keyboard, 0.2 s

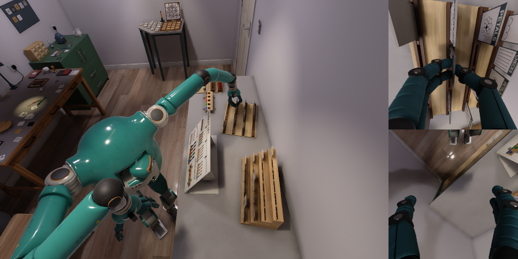R -252 675 187, 0 100 0, 68 0 73, 126, tips 0 -75 146, 12 74 147, -12 74 147. L 234 964 1054, 23 97 -6, 94 -24 -24, 0, tips 0 6 145, 12 -8 146, -12 -8 146. Base. Camera 1041, -6 76 65, 100 8 0

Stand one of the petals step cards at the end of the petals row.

L> a1 r25 s7
